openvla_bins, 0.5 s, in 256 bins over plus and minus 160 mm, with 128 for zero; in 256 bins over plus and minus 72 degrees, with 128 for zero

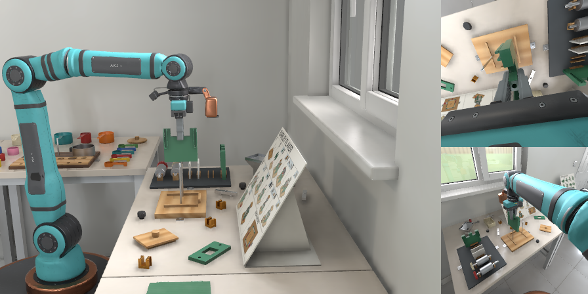R -132 -38 1689, 2 97 24, -2 -24 97, 14. Camera 586, -2 -97 -24

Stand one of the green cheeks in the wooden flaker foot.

129 182 141 128 128 128 0
